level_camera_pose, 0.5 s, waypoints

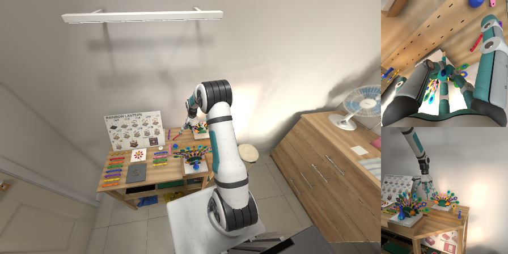R 14 765 672, 1 100 5, -15 -5 99, 2, tips 0 -8 146, 98 -32 140, 6 7 148, -7 7 147, -99 -32 140. Base. Camera 938, 0 74 67, 100 0 0
R503691418501600505485495599002t500500500i500500500m500500500r500500500l500500500 B500500500

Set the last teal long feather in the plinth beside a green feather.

R508679441519598508484496599000t500505498m495495496r504497498l501500501
